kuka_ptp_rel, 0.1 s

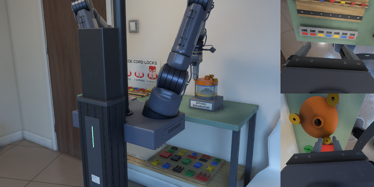R joints -23 22 -7 103 -19 63 104, 425 -141 173, 0 0 -100, -98 -21 0, 36. L joints 11 0 -16 105 -19 67 -20, 332 416 197, 0 0 -100, 0 -100 0, 110. Torso joints 477. Base. Camera -914 -741 442, 78 57 -24, 58 -81 -2

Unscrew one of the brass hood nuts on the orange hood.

R: PTP_REL {A1 -1.66, A2 0.17, A3 -2.20, A4 -0.22, A5 0.96, A6 -0.03, A7 10.64}
R: GRIP(21.5)
